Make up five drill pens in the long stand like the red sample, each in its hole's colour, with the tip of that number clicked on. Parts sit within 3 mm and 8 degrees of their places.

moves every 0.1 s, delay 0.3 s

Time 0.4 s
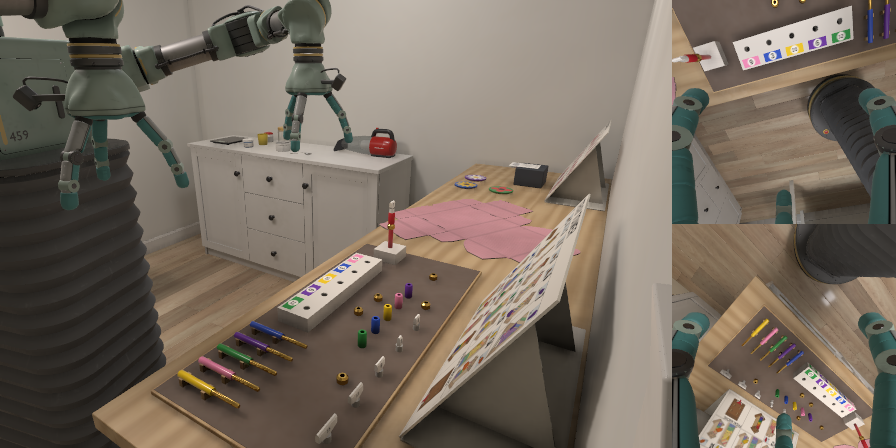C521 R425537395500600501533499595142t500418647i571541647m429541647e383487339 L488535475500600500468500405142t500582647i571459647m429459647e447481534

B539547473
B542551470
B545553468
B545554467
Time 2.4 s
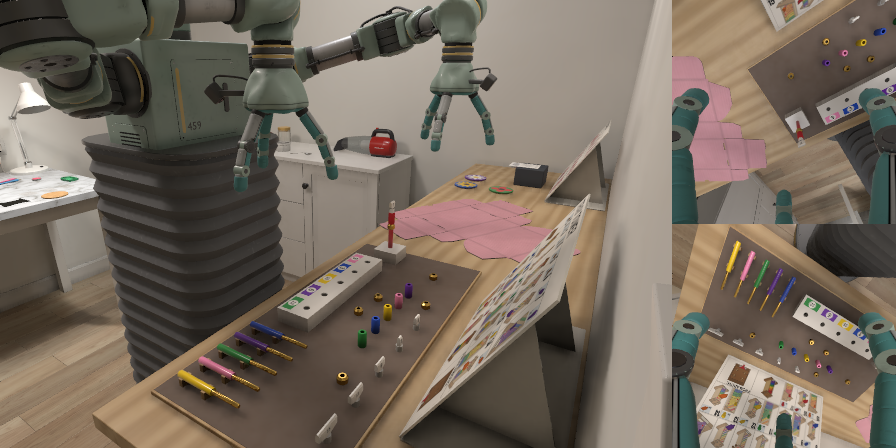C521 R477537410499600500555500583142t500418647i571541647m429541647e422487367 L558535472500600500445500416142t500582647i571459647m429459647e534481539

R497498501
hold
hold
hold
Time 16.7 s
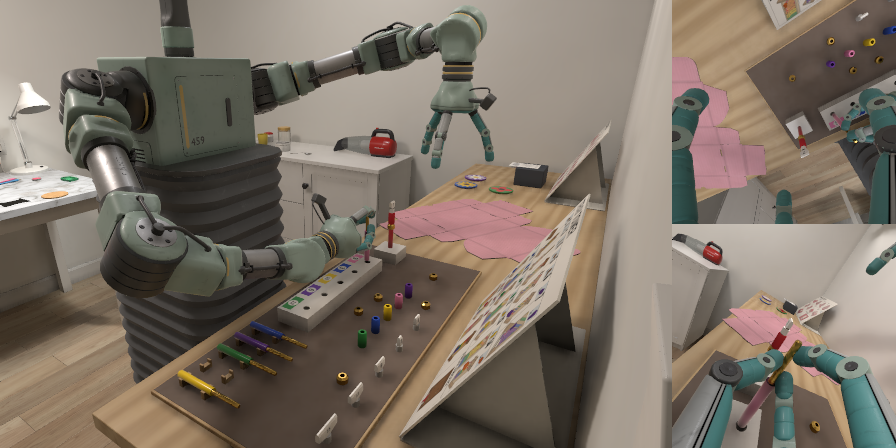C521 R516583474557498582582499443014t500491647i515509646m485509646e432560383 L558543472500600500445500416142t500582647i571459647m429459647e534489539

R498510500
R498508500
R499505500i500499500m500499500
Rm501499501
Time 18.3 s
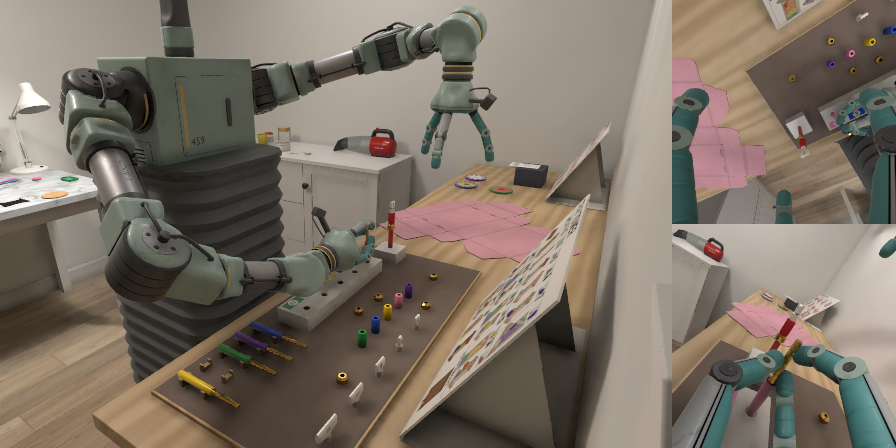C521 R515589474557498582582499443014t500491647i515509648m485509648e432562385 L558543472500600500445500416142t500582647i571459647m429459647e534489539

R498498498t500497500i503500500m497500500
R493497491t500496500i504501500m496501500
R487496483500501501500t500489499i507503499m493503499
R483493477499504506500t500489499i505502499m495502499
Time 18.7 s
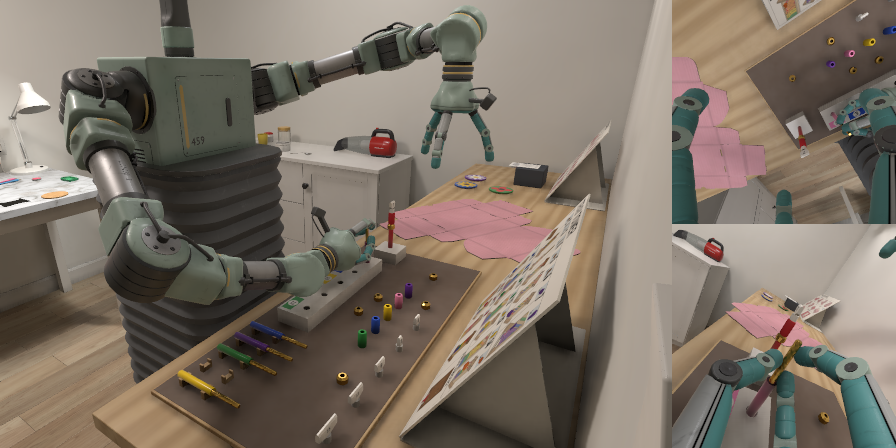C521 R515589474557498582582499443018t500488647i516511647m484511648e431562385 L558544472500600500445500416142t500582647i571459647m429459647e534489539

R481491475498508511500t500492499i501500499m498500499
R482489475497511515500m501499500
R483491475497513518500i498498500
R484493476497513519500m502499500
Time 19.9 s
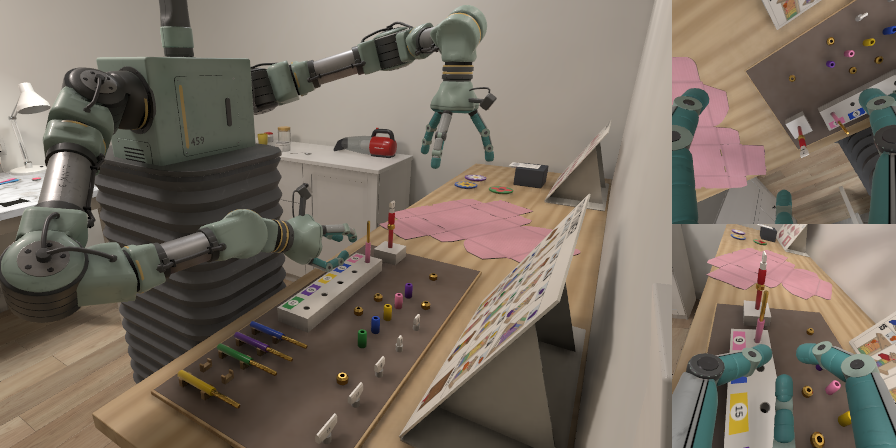C521 R500586448573541554547528416028t500478646i519511646m481511647e403562372 L558543472500600500445500416142t500582647i571459647m429459647e534489539

R487500475496514519500
R487501475496514519500
R486502475496514519500
R486503475497513520500
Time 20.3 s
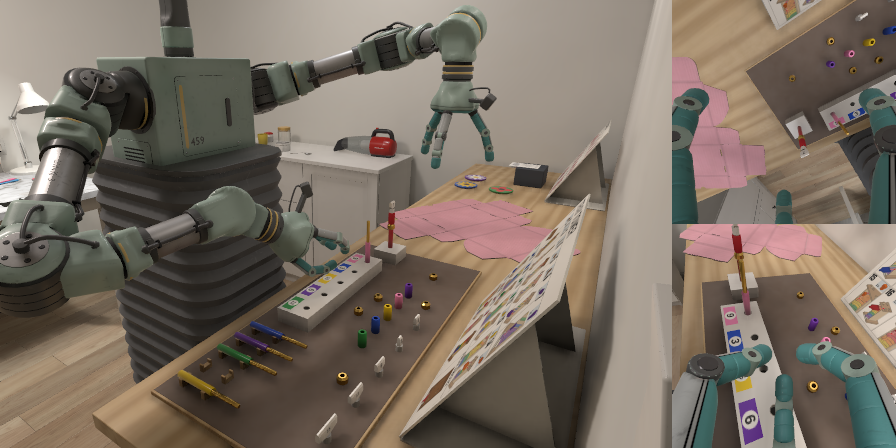C521 R496587439570557542528532410028t500478646i519511646m481511647e401557369 L558543472500600500445500416142t500582647i571459647m429459647e534489539

R487503475497513520500
R487503475497513520500
R488504475496514519500
R488504475496514519500
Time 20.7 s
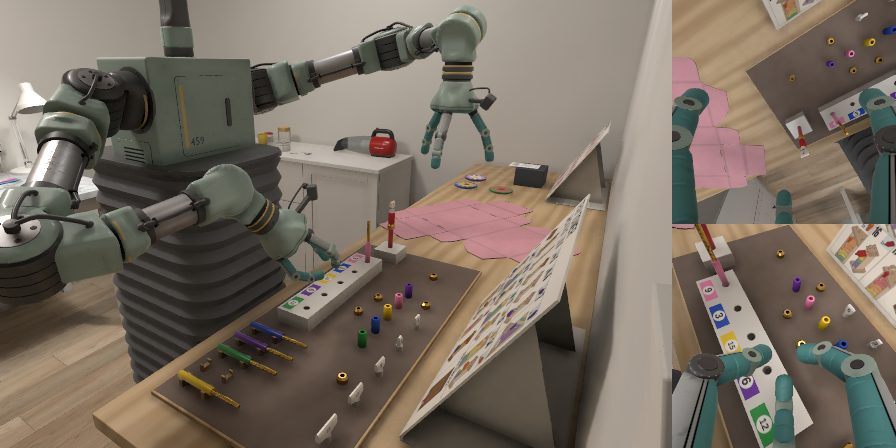C521 R492588430561574529506532406028t500478646i519511646m481511647e404550366 L558543472500600500445500416142t500582647i571459647m429459647e534489539

R488505476496513519500
R488506476496513519500
R488507476496513520500
R489508476497514520500
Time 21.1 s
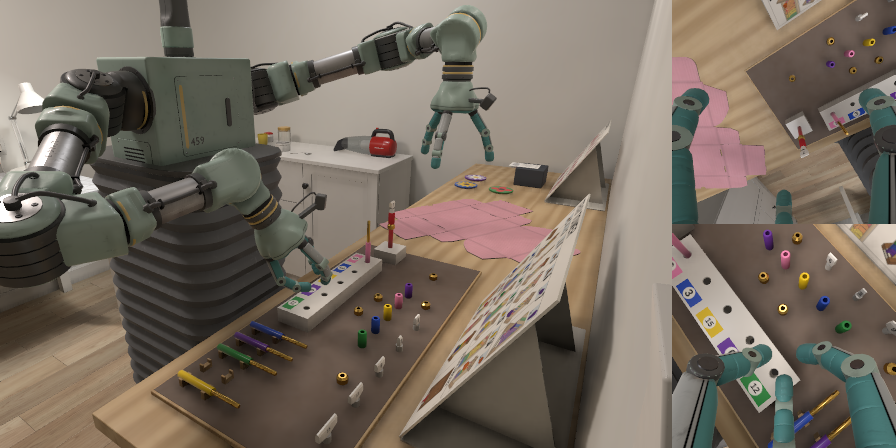C521 R487590421546587517483527405028t500478646i519511646m481511647e407544365 L558543472500600500445500416142t500582647i571459647m429459647e534489539

R489509476497514519500
R489512477497513519500
R490514478496513519500
R492516482496512518500
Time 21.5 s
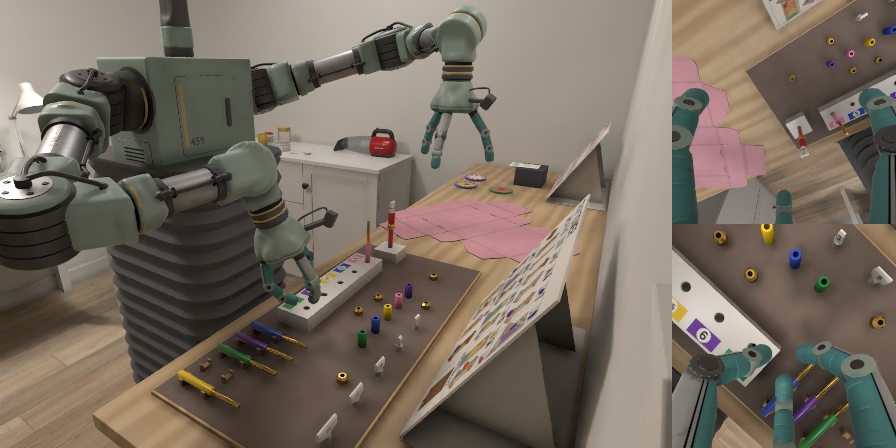C521 R483594412526596507463517409028t500478646i519511646m481511647e412539364 L558543472500600500445500416142t500582647i571459647m429459647e534489539

R494517487496512516500
R496512493498508511500
R498506497
hold
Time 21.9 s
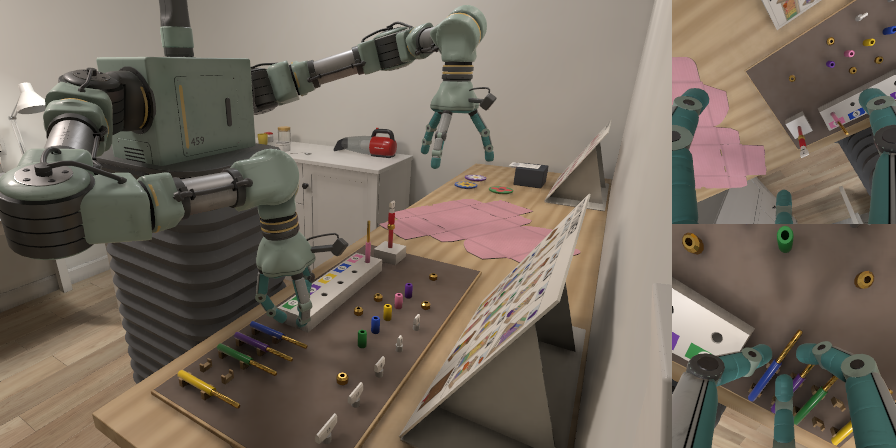C521 R480599405505600501447503415028t500478646i519511646m481511647e418537366 L558543472500600500445500416142t500582647i571459647m429459647e534489539

hold
hold
R499510501
R499520501500499500500
R499525501
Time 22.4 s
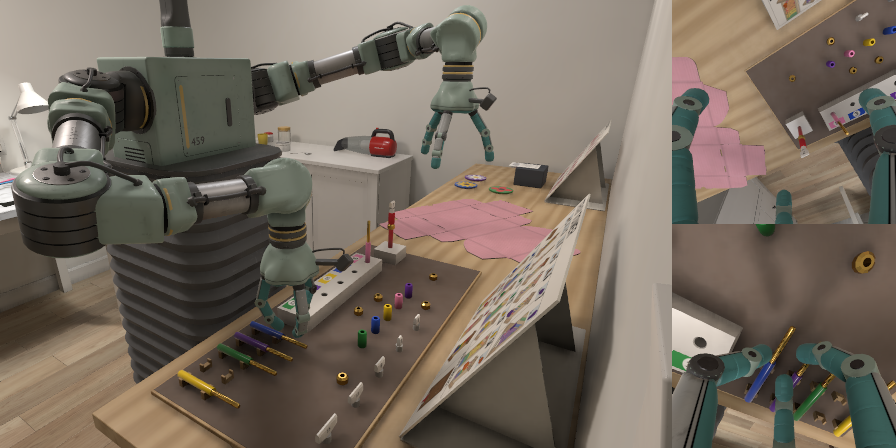C521 R479601404500600500444500417028t500478646i519511646m481511647e420537366 L558543472500600500445500416142t500582647i571459647m429459647e534489539

R499520501500499500500
R499512501500499500500
R499506501
hold
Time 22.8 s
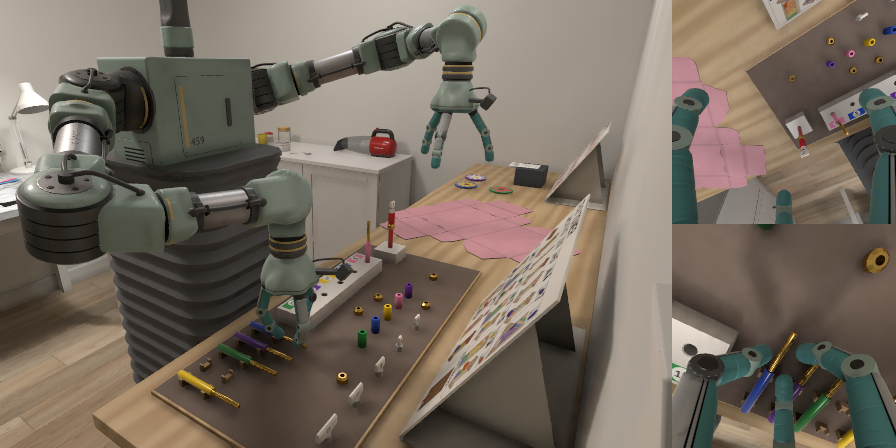C521 R479608404500600500445500417028t500478646i519511646m481511647e419541368 L558543472500600500445500416142t500582647i571459647m429459647e534489539

hold
hold
Rt500504501i496498500m504497500
Rt500506500
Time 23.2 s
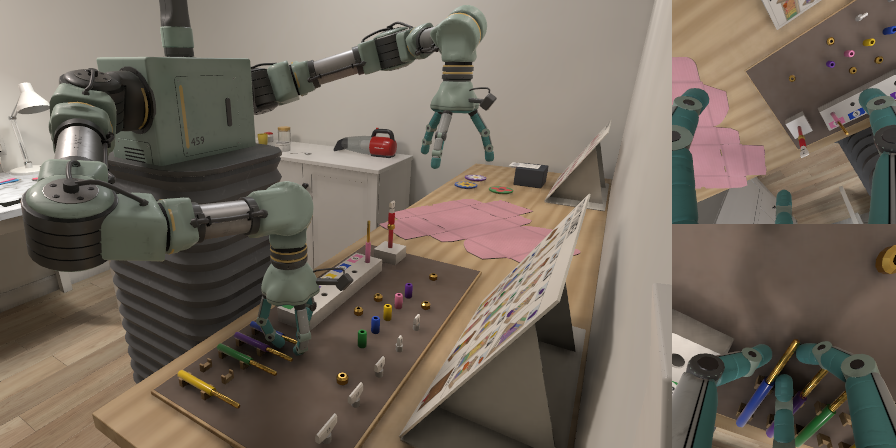C521 R479610404500600500446500416028t500478646i519511646m481511647e420542368 L558543472500600500445500416142t500582647i571459647m429459647e534489539

Rt500506500i496498500
Rt500507499
Rt500508499m501500500
Rt500508498
Rt500508498
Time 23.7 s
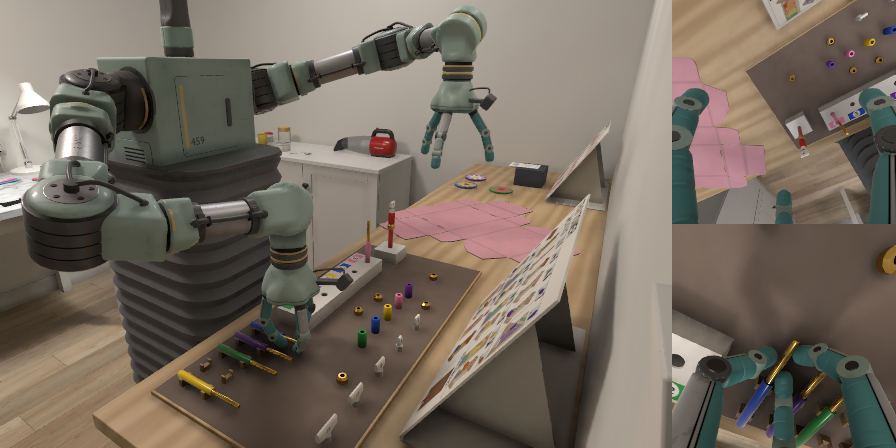C521 R479610404500600500446500416018t500485646i515509647m485509647e420542368 L558543472500600500445500416142t500582647i571459647m429459647e534489539

Rt500508498
Rt500508498i500497500m501498499
Rt500509496i500495499m501497498
Rt500509496i500493499m501496498
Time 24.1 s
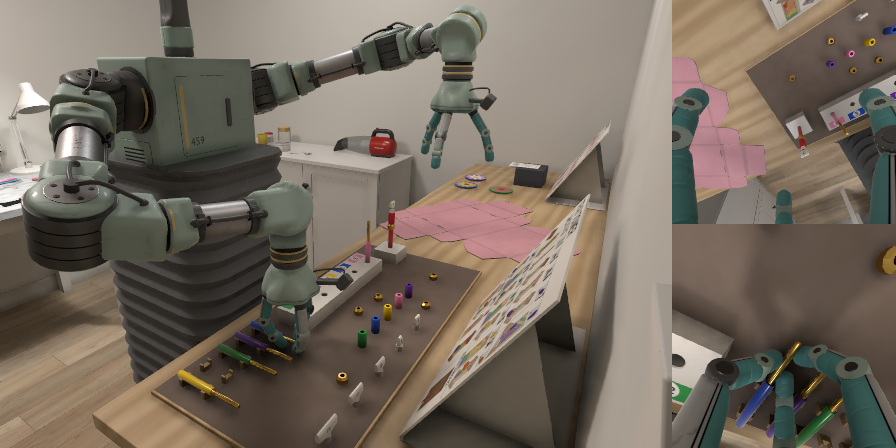C521 R479610404500600500446500416015t500490647i515510647m485510647e420542368 L558543472500600500445500416142t500582647i571459647m429459647e534489539

Ri499492498m501495498
Ri498491498m501494498
R499497500
R499488500
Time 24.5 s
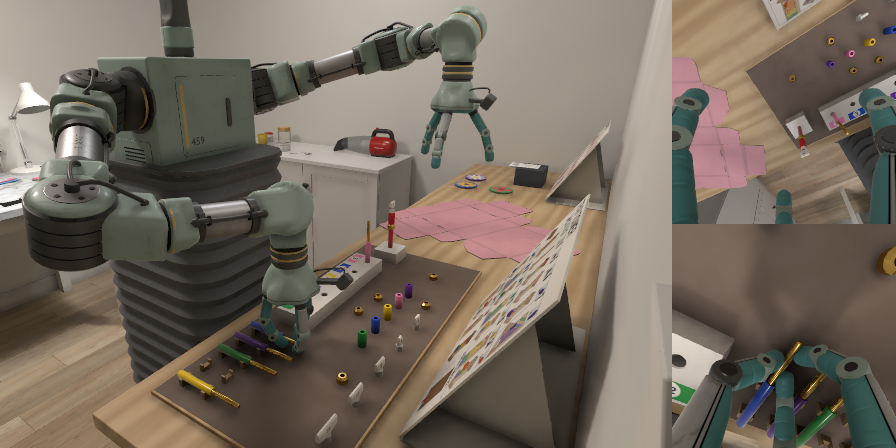C521 R479610404500600500445500416014t500491647i515510647m485510646e420542368 L558543472500600500445500416142t500582647i571459647m429459647e534489539

R499477501500499499500
R500471504501495493500
R502472509502491487500i500500499m500499501
R503474513503488482500m501498501
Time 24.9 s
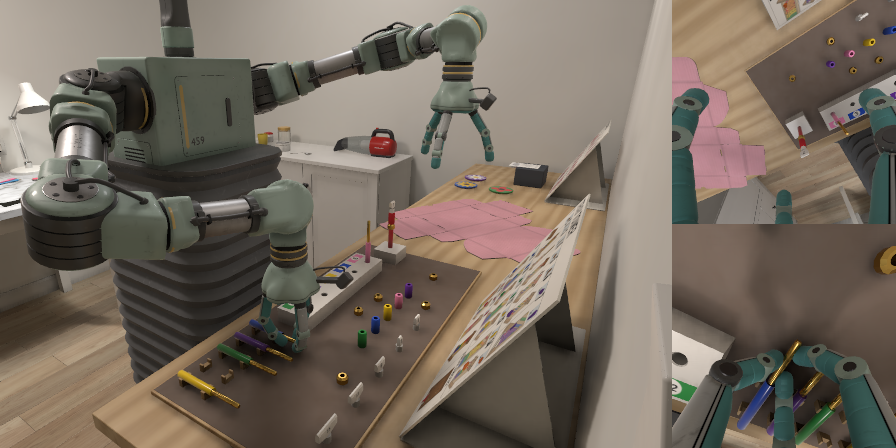C521 R479607404500600500446500416014t500491647i515509647m485509646e420540367 L558543472500600500445500416142t500582647i571459647m429459647e534489539

R505475516503487480500m501497501
R506476518503486480500i500495498m502494499
R508477520503486480500i500492498m502491498
R509478523503486480500i498491498m502491497
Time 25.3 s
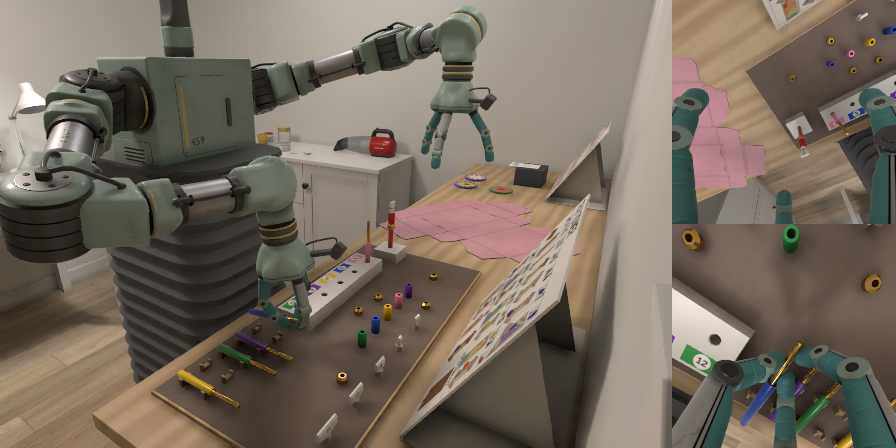C521 R481598408518598504457511410015t500493646i515512647m485511648e413538365 L558543472500600500445500416142t500582647i571459647m429459647e534489539

R510478525504486480500
R510481527504486480500
R511483527504487480500
R512485529503487480500
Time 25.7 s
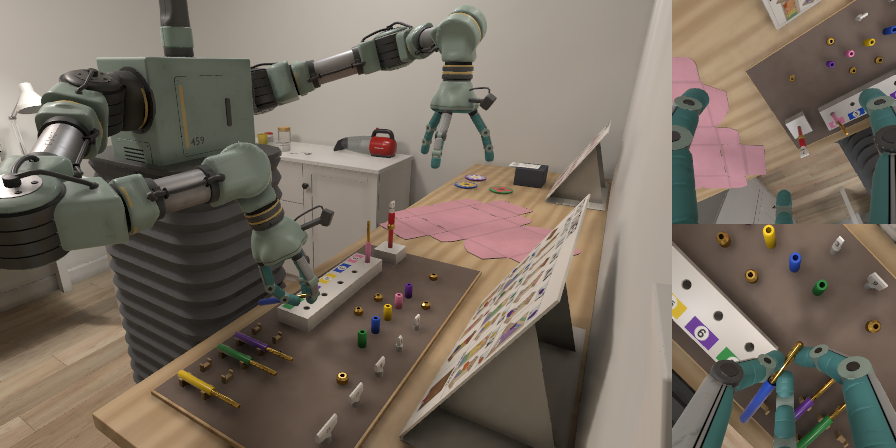C521 R485591415539591512477523405014t500492647i515510646m485510647e408540364 L558543472500600500445500416142t500582647i571459647m429459647e534489539

R513486530503487480500
R513486531503486480500
R513487531503486480500
R514487531503486480500
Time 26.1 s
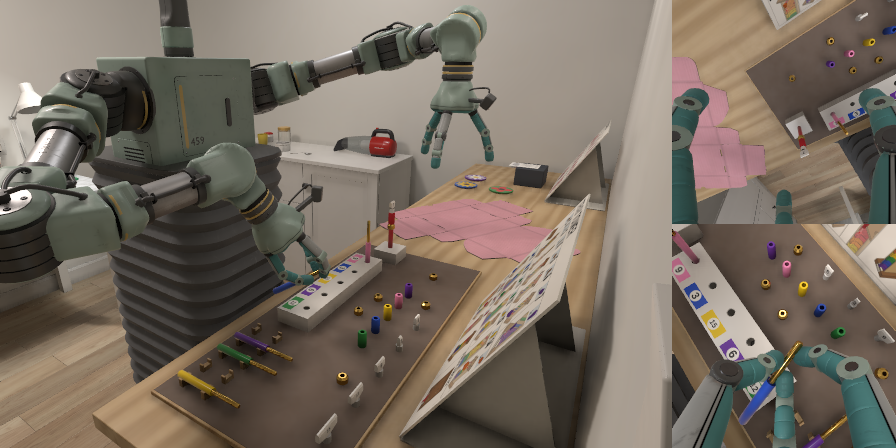C521 R490585425557579523499529404014t500491647i515510646m485509647e405545364 L558543472500600500445500416142t500582647i571459647m429459647e534489539

R514488531504486480500
R514489530504487480500
R513490530504487480500
R513490529503487479500
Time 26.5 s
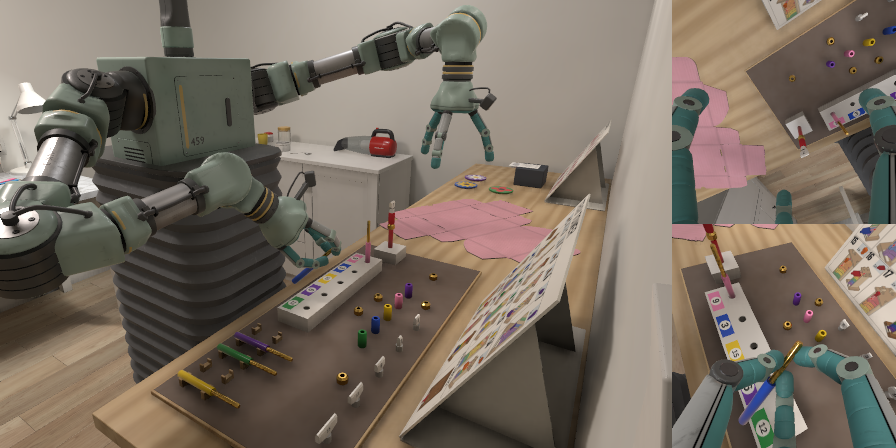C521 R495581436569563537522531407014t500491647i515510646m485509647e404551367 L558543472500600500445500416142t500582647i571459647m429459647e534489539

R513492528503486480500
R512494527503486480500
R512496526503487480500
R511499524503487480500
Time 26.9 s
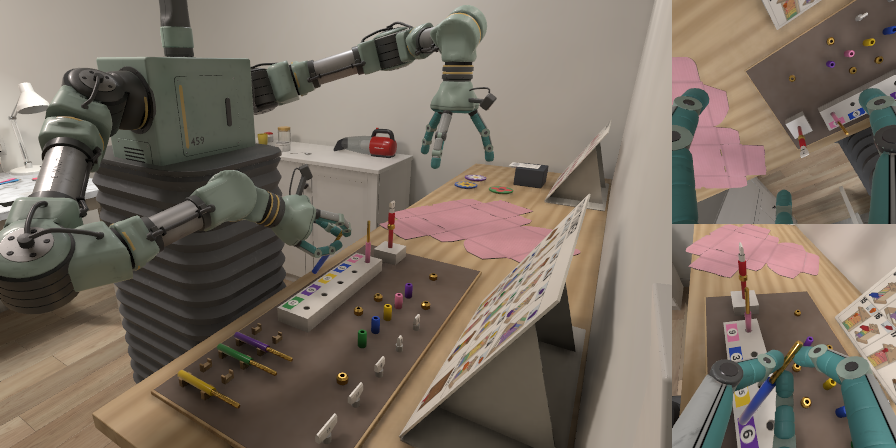C521 R501577448574541553546526415014t500491647i515510646m485509647e404559371 L558543472500600500445500416142t500582647i571459647m429459647e534489539

R510500523503486480500
R510502520504486480500
R509502517504487480500
R508503514504487480500
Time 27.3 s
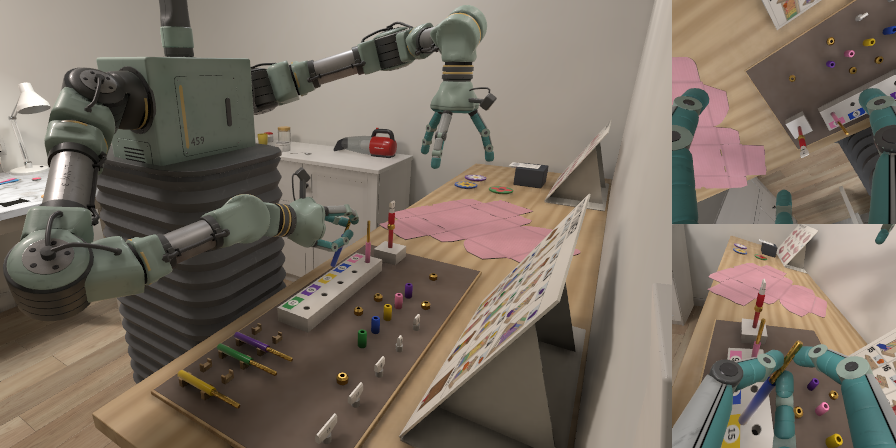C521 R505576456573524564562517423014t500491647i515510646m485509647e407562373 L558543472500600500445500416142t500582647i571459647m429459647e534489539

R505503511503488481500e533481502
R502502508502491487500
R499501505500495493500
hold
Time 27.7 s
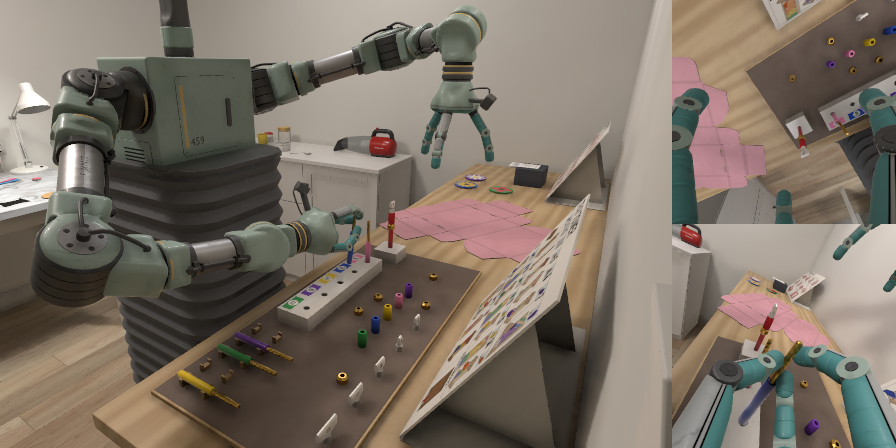C521 R508577461564502577577503436014t500491647i515510646m485509647e418554373 L558544472500600500445500416142t500582647i571459647m429459647e534489539

hold
hold
R498505500499500500500
R497511500498500500500
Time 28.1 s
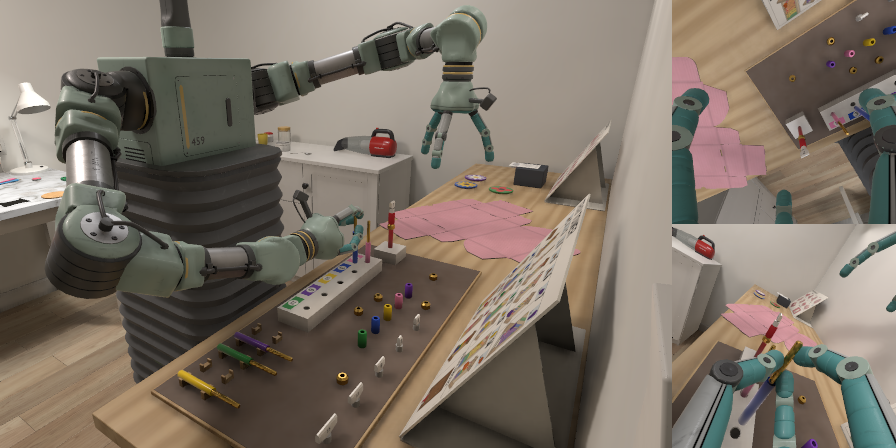C521 R508578462562500578578500438014t500491647i515510646m485509647e420554373 L558543472500600500445500416142t500582647i571459647m429459647e534489539

R497513500
R498509500
R498507501
R498507501
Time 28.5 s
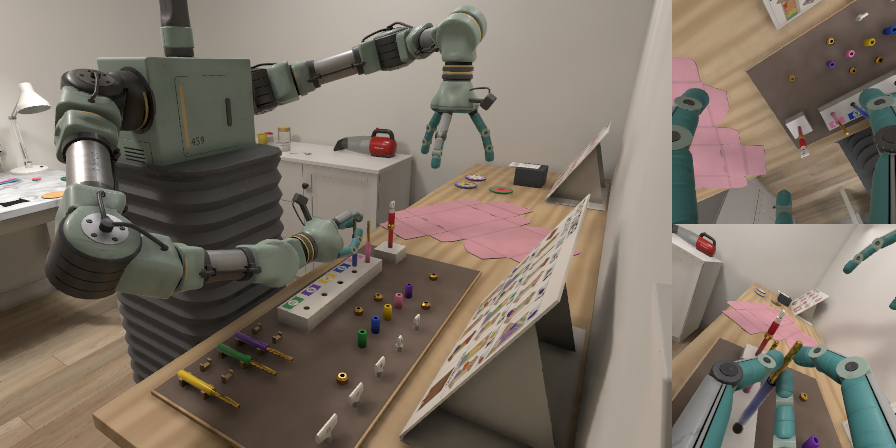C521 R508581462562502578578499438014t500491647i515510646m485509647e420555374 L558543472500600500445500416142t500582647i571459647m429459647e534489539

R499509501
R499510500
R499511500
R499511500
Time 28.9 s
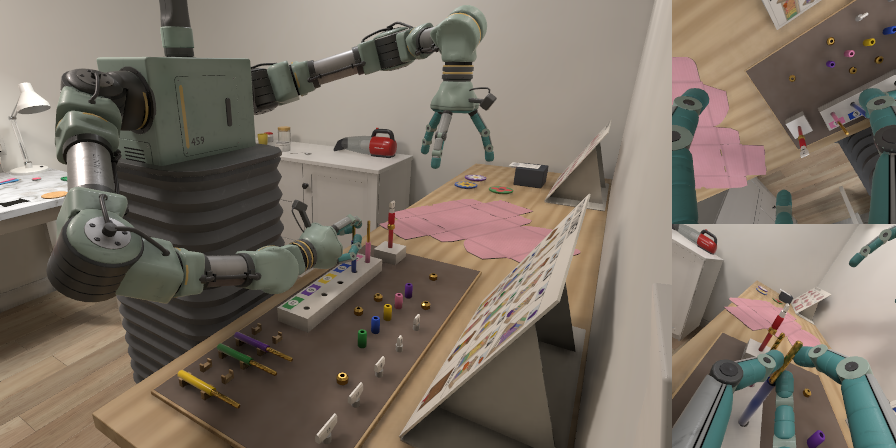C521 R507584462562502578578499438014t500491647i515510646m485509647e420556374 L558543472500600500445500416142t500582647i571459647m429459647e534489539

R499508500
R499505501
R499502501
hold
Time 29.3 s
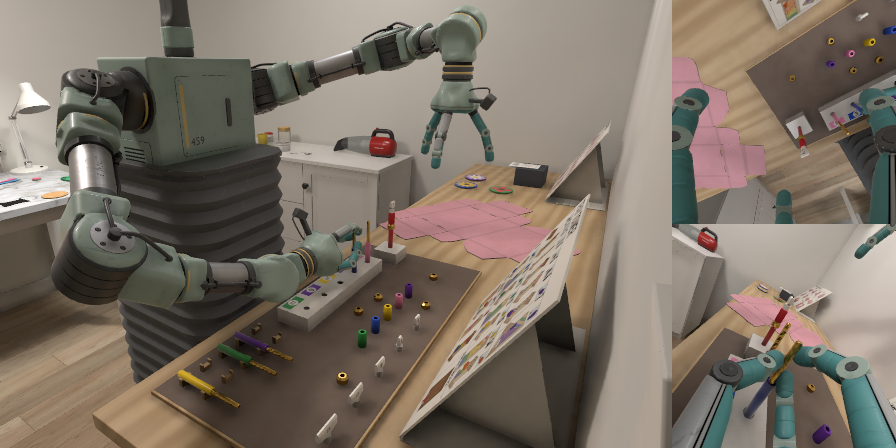C521 R507588462562502578578499438014t500491647i515510646m485509647e421558376 L558543472500600500445500416142t500582647i571459647m429459647e534489539

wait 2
Rt500506497i500499500m500499499
Rt500502499m500499500
Rt500499500i501500500m499500500
R498498499t500497500i502500500m498500500
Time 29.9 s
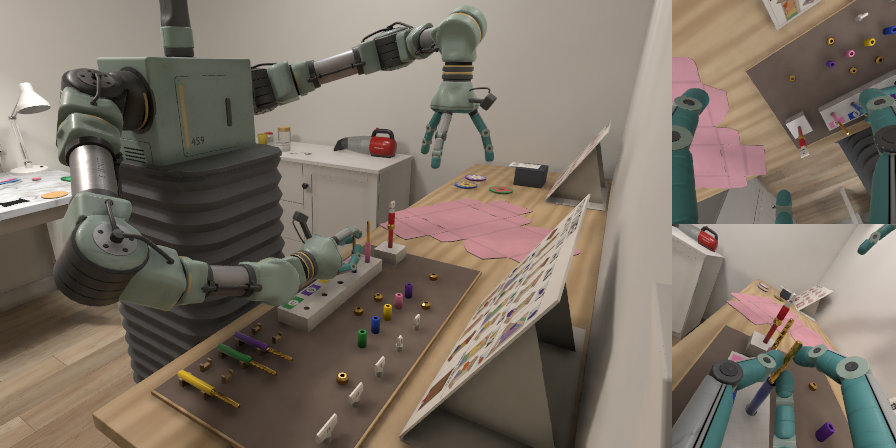C521 R507589462562502578578499438014t500491647i515510646m485509647e421558376 L558543472500600500445500416142t500582647i571459647m429459647e534489539

R492497492t500497500i503501500m497501500
R486495484500500501500t500496500i505502500m496502500
R480492476499504505500t500488500i507503500m494503500
R477489471498507511500t500490500i504501500m497501500
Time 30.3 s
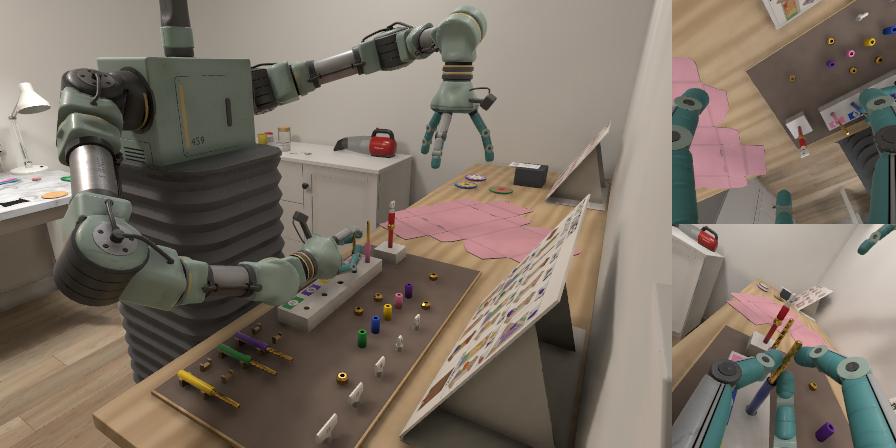C521 R507589462562502578578499438017t500489647i516511647m484511647e420558375 L558543472500600500445500416142t500582647i571459647m429459647e534489539

R477489468498511515500t500493499i500499500m500499499
R478490467498512518500
R478493468498513519500
R479495468497513519500
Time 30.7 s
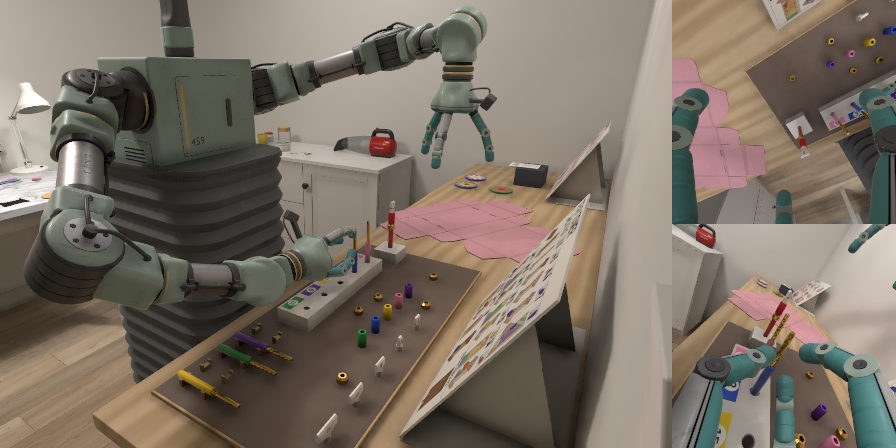C521 R501587453566508575575504434032t500479647i522513647m479513647e410552369 L558544472500600500445500416142t500582647i571459647m429459647e534489539

R479497468497513519500i499499500
R480497467497513518500
R480498467497513519500
R480499467497514519500
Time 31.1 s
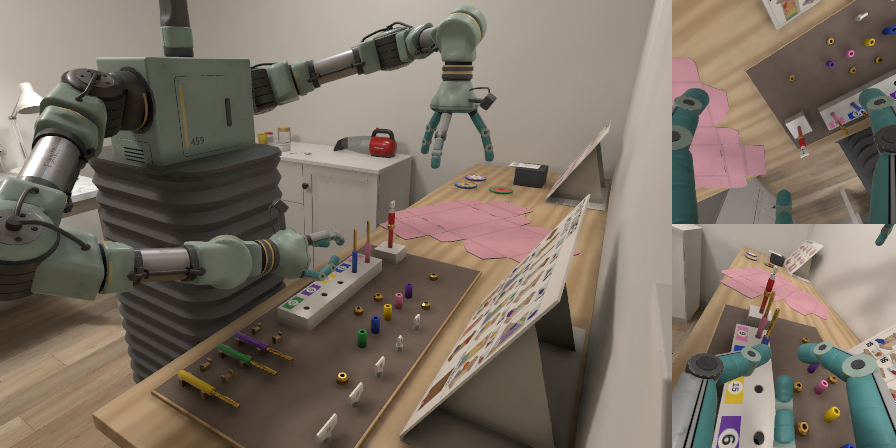C521 R494585441573526564561517423029t500478646i520512647m481512646e394549365 L558543472500600500445500416142t500582647i571459647m429459647e534489539

R481499467497514519500
R481500467497513518500
R482500467497513518500
R482501467497513519500
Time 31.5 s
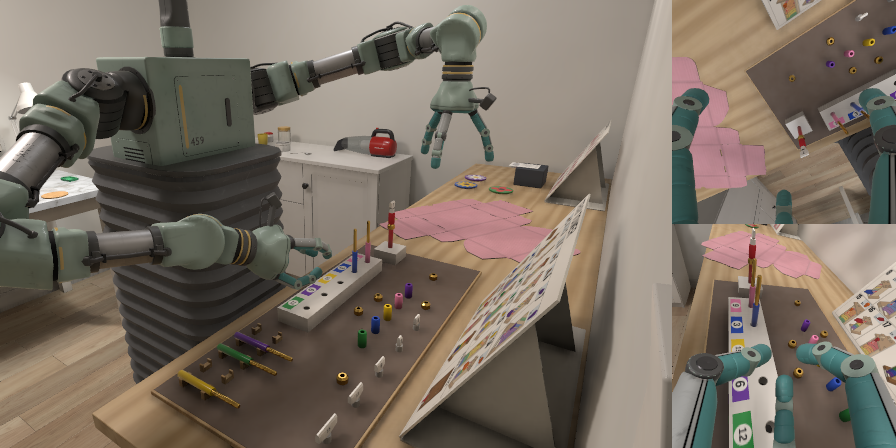C521 R487586427574547549541527413029t500478646i519511647m481512646e384545363 L558543472500600500445500416142t500582647i571459647m429459647e534489539

R482501468497513519500
R481502467497513519500e496477495
R482502467497513519500
R482503467497514519500
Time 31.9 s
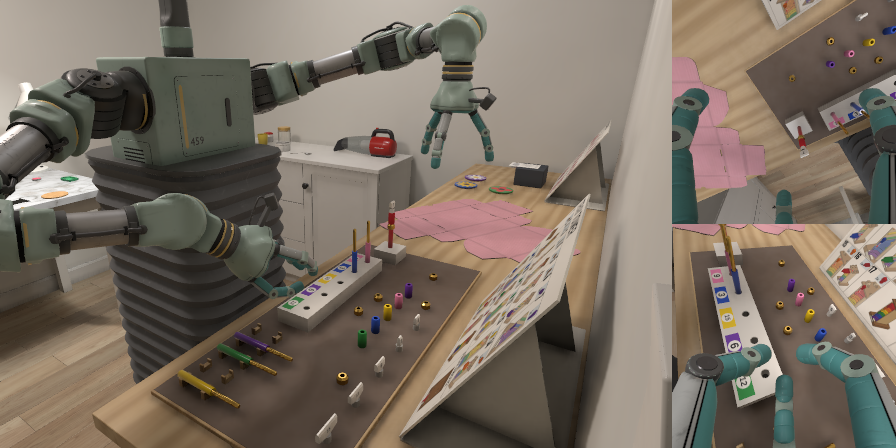C521 R481587416569562537523530407029t500478646i519511647m481512646e379538361 L558543472500600500445500416142t500582647i571459647m429459647e534489539

R483503467497514519500
R482504467497514519500
R483505466497513519500
R483506467497513519500
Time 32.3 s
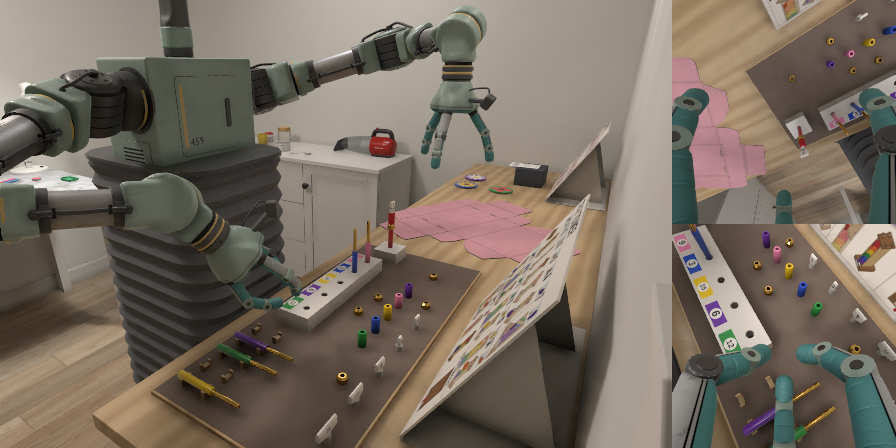C521 R475588404558578524501530404029t500478646i519511647m481512646e378531360 L558543472500600500445500416142t500582647i571459647m429459647e534489539

R483506467497513519500
R483507467497513519500
R483508467497513519500
R484510467497513519500
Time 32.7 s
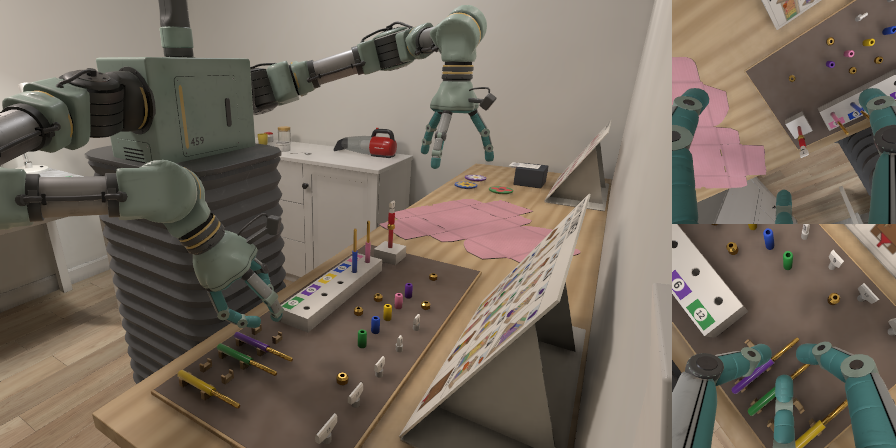C521 R469591392542590514479524405029t500478646i519511647m481512646e379527359 L558543472500600500445500416142t500582647i571459647m429459647e534489539

R484511468497514519500
R485514470497513519500
R488516475497512518500
R491517482497510515500
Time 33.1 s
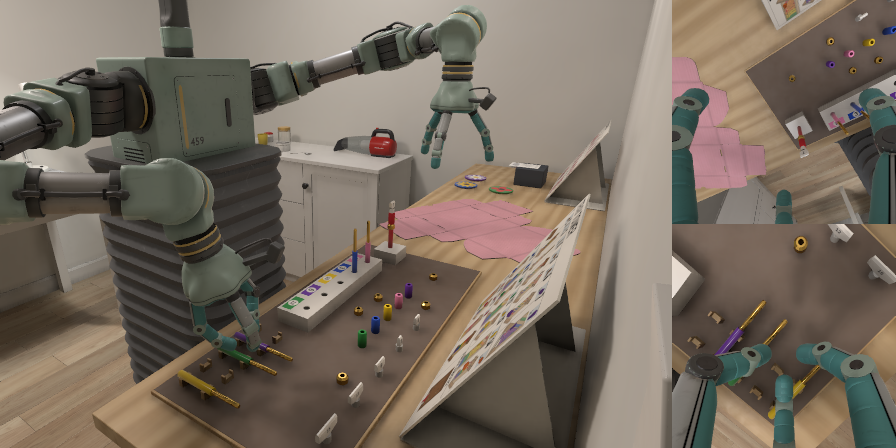C521 R462594380522597506460514409029t500478646i519511647m481512646e383525358 L558543472500600500445500416142t500582647i571459647m429459647e534489539

R495512490498507510500
hold
hold
hold
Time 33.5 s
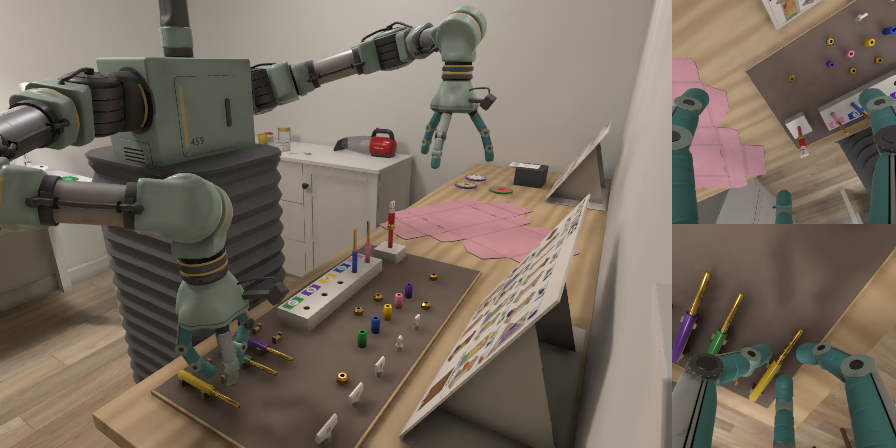C521 R458600371503600501446502416029t500478646i519511647m481512646e389526358 L558543472500600500445500416142t500582647i571459647m429459647e534489539

hold
hold
R501499502
hold
